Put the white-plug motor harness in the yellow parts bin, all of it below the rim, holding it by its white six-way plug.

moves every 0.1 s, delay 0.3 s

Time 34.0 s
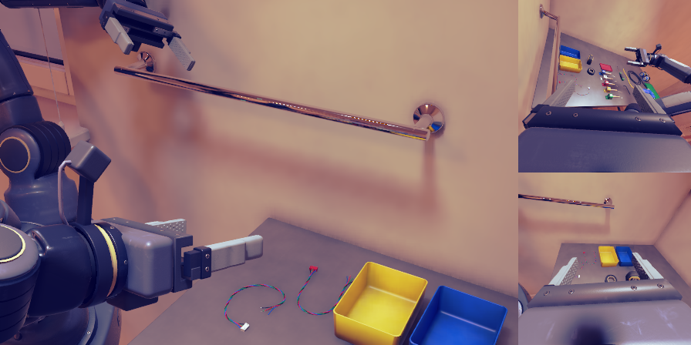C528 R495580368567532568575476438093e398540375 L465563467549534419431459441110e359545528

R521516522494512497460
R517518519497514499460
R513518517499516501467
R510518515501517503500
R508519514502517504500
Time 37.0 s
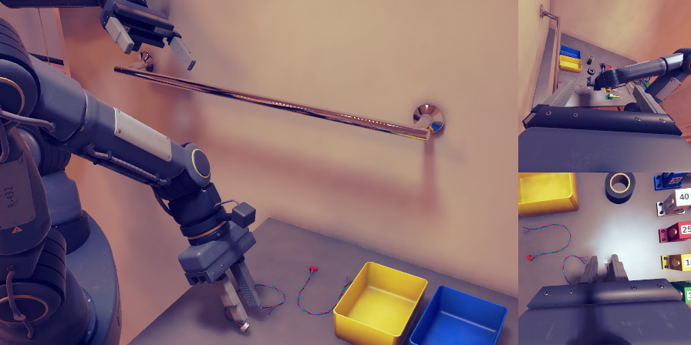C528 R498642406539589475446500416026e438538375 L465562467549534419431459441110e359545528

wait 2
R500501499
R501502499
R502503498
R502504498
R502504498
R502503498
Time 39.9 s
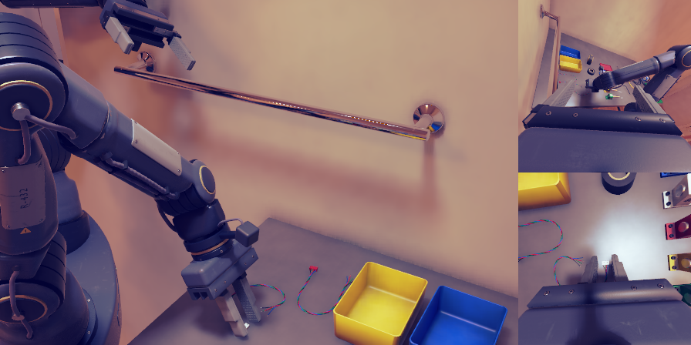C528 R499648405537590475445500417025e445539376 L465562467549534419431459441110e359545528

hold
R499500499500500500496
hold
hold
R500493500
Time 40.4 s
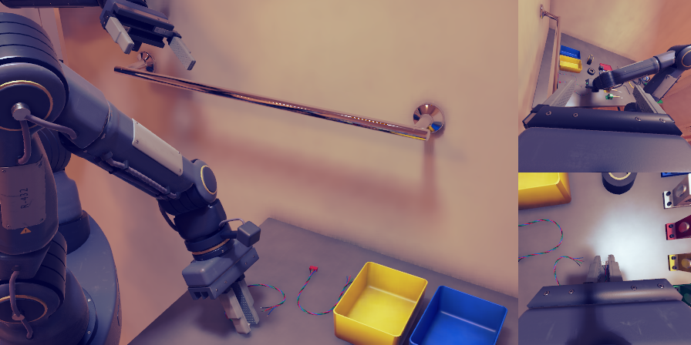C528 R499648405536590476445500416013e445539376 L465562467549533419431459441110e359545528

R501485501
R503476502500499500500
R505469502
R509462501500499499500
R512457501
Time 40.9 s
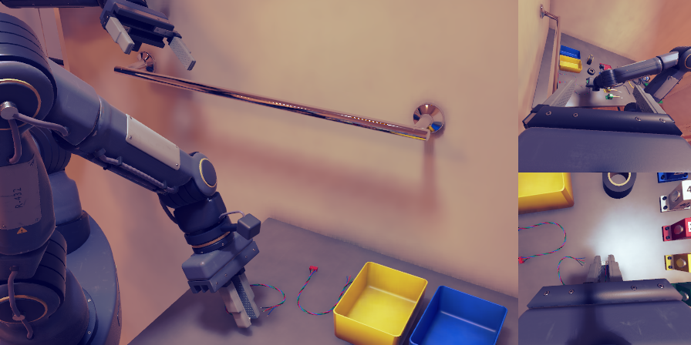C528 R499644405537590476445500416013e442539375 L465562467549534419431459441110e359545528

R517455499500502500500
R523455497499504500500
R529459496499507499500
R533463495500509499500
R538471493500511499500
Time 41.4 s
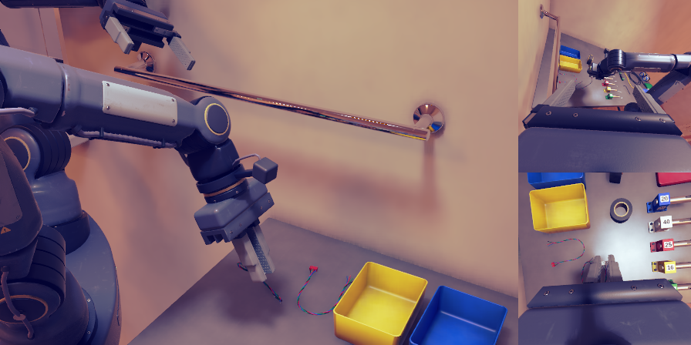C528 R506622406537590475445500417013e431538373 L465562467549533419431459441110e359545528

R542477491500512499500
R544484491499511500500
R543490493499510500500
R538496495499507499500
R530500496499504499500
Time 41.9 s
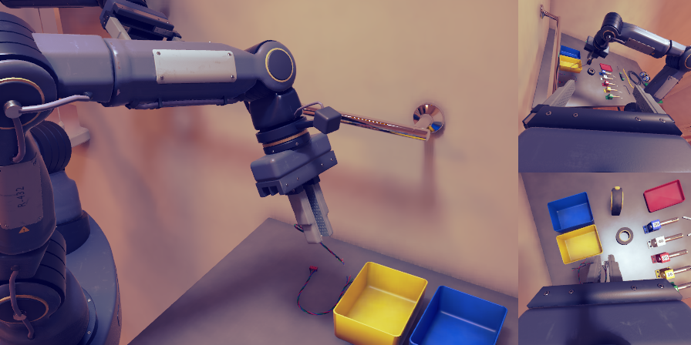C528 R526605402532590469430500428013e442539376 L465562467549533419431459441110e359545528

R522501497500503499500
R514501498500502499500
R507500499
hold
hold
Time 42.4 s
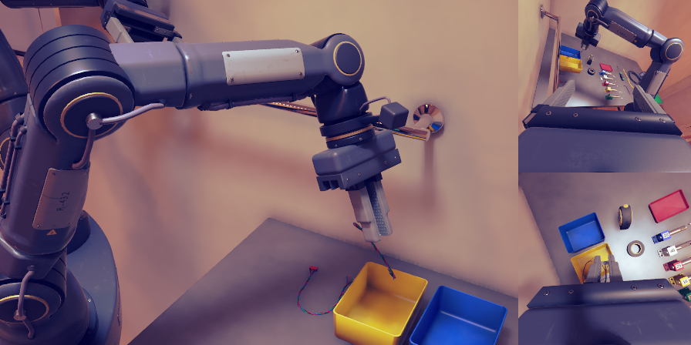C528 R544604400528589465423500436013e459543381 L465562467549534419431459441110e359545528

R499500500
hold
hold
hold
R498498499
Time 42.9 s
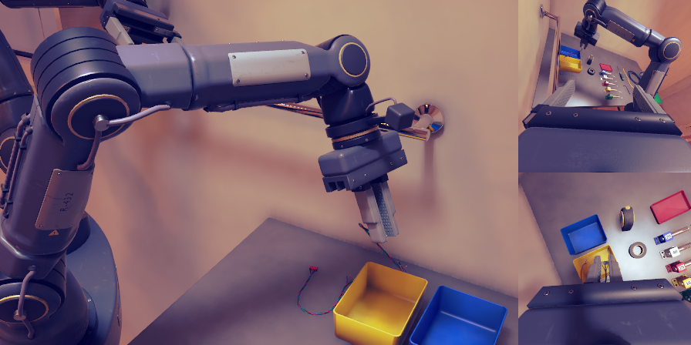C528 R545605400529589465423500436013e461544382 L465562467549534419431459441110e359545528

hold
R498499500
hold
hold
hold
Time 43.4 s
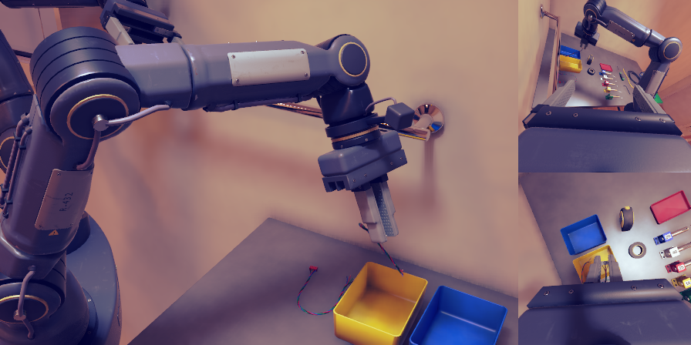C528 R545604400529589465423500436013e460544382 L465562467549534419431459441110e359545528

hold
hold
R500508499
R501517499
R501527499
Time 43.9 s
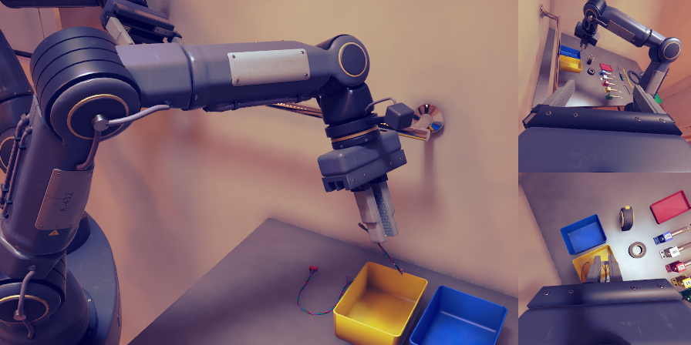C528 R545604400529589465423500436013e460544382 L465562467549534419431459441110e359545528

R502533498
R502536498
R502538499
R502536499
R501534499
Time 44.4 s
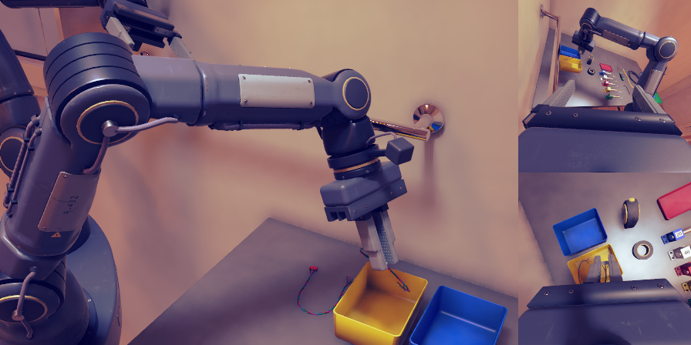C528 R546617399529589464423499436013e463545382 L465562467549534419431459441110e359545528

R499528500
R498524501
R497523503
R496522503
R496519503
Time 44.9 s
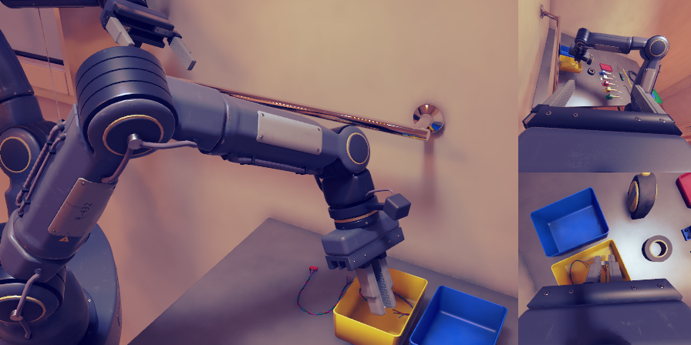C528 R547636399529589465423500436013e470549383 L465562467549534419431459441110e359545528

R497514502
R498508502
hold
hold
hold
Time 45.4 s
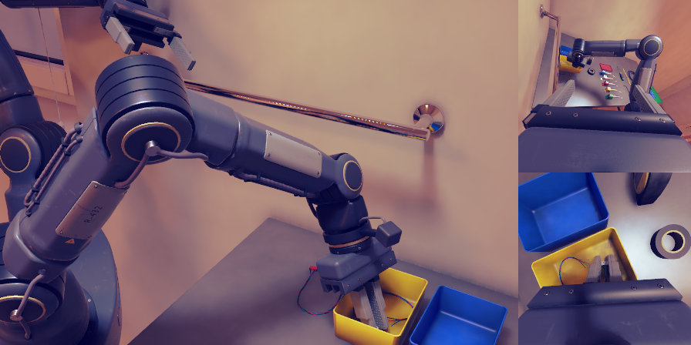C528 R546646401529589465423500436013e474552385 L465562467549534419431459441110e359545528

hold
hold
R499499499500500500510
R499499499500500500508
hold
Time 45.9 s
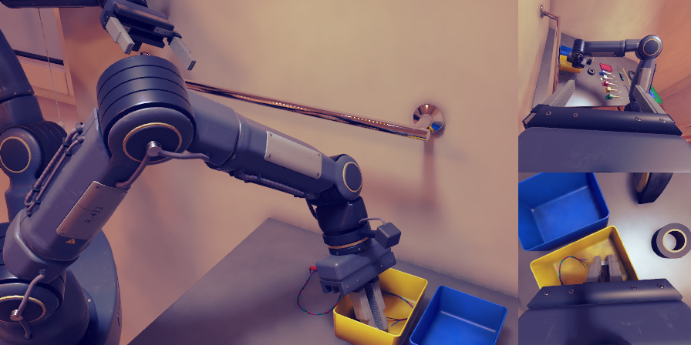C528 R546647401529589465423500436013e474552385 L465562467549534419431459441110e359545528

hold
hold
hold
R499498500
R499491501
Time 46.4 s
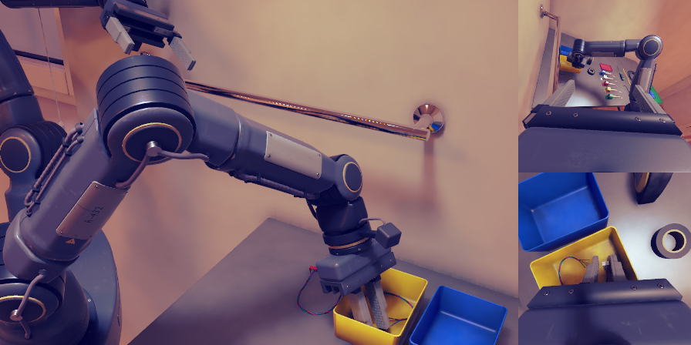C528 R546646401529589465423500436021e474552385 L465562467549534419431459441110e359545528

R498482501
R497473501
R494466501500500500540
R484464499500500500540
R472468495500500500540
R463474492500500500540
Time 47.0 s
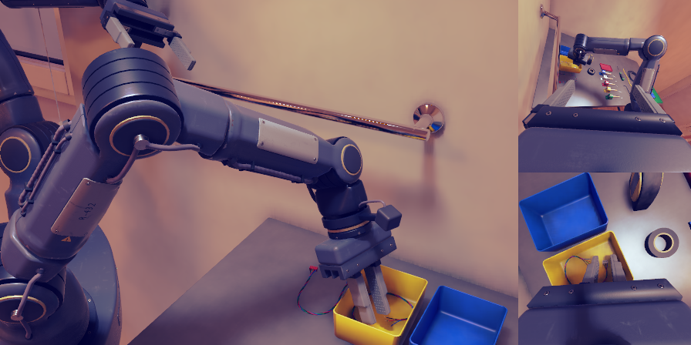C528 R545638401529589465423500436021e471550384 L465562467549534419431459441110e359545528

R459479491500500500540
R462484492500500500540
R467486493500500500540
R474489494500500501540
R481492496500500501540
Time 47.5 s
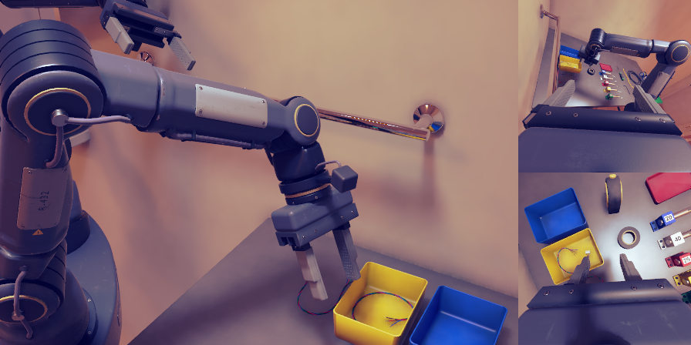C528 R528623398529589465423500436061e453541379 L465562467549534419431459441110e359545528

R489496498500501500538
hold
hold
hold
hold
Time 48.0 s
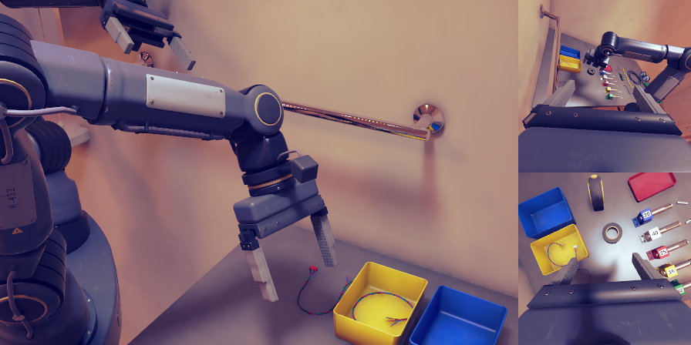C528 R518619396529589465423500437108e441538375 L465562467549534419431459441110e359545528

hold
hold
hold
hold
hold
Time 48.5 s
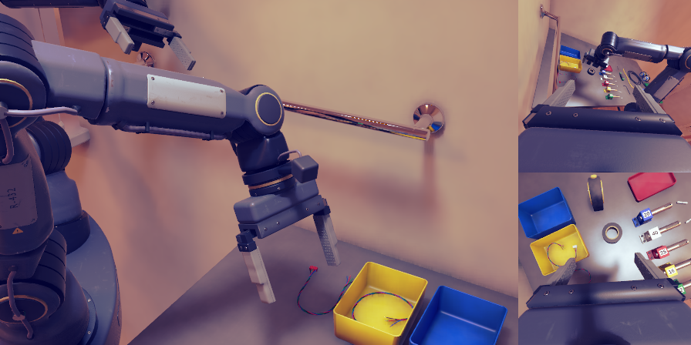C528 R518619396529589465423500437110e441538375 L465562467549534419431459441110e359545528

hold
hold
hold
hold
hold
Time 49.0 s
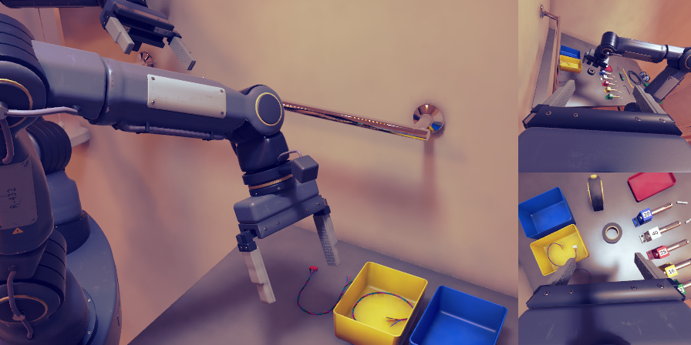C528 R518619396529589465423500437110e441538375 L465562467549534419431459441110e359545528

done
